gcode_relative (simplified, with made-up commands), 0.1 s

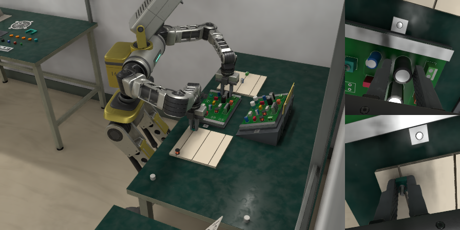R 303 -117 806, 0 0 -100, 98 -20 0, 15. L 416 164 830, -1 0 -100, 98 -19 -1, 32. Base. Camera 628 -1536 1936, -23 78 -59, 97 25 -5

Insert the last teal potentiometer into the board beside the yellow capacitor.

T1 G91 G1 X0.0 Y0.0 Z3.1 A0.0 B0.0 C0.0 S0.0
T2 G91 G1 X-0.2 Y0.0 Z1.7 A0.0 B0.0 C0.0 S38.4
